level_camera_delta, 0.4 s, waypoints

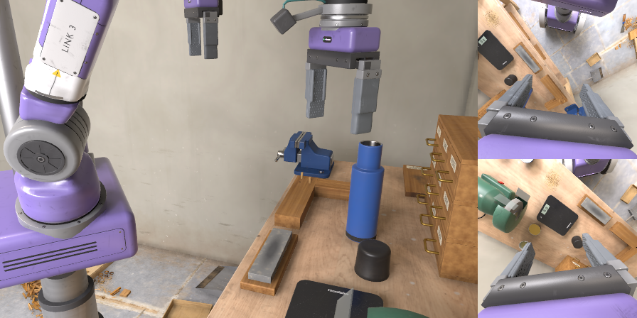R 141 130 549, 0 100 0, -42 0 91, 94. L -83 62 911, 0 100 0, -42 0 91, 94. Camera 530, 0 33 94, 100 1 0

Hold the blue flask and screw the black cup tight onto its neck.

R503507505500501500500 L509509499501502496500
